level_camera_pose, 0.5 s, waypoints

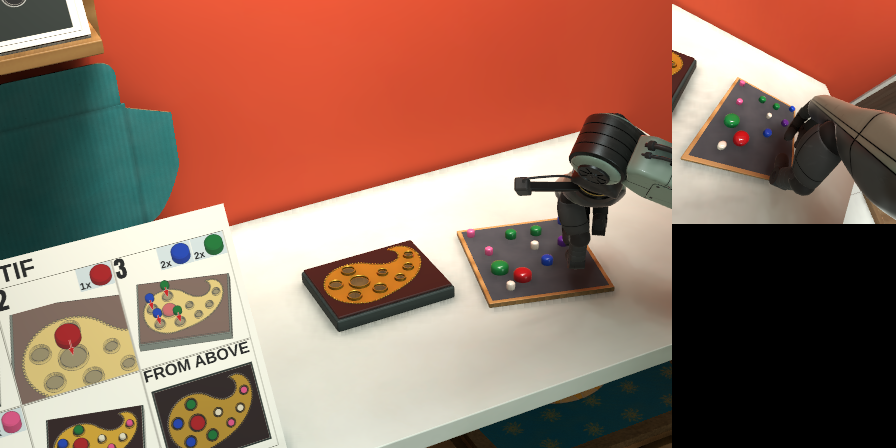R 277 854 1305, 0 100 0, 10 0 99, 14, tips 22 33 128, 23 80 130, 8 52 89, -13 48 80. Camera 899, -3 51 86, 100 7 0
R569714576500600500510500599014t500500500i500500500m500500500r500500500

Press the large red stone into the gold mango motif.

R560710577500600500487500599014t500499500r500500499
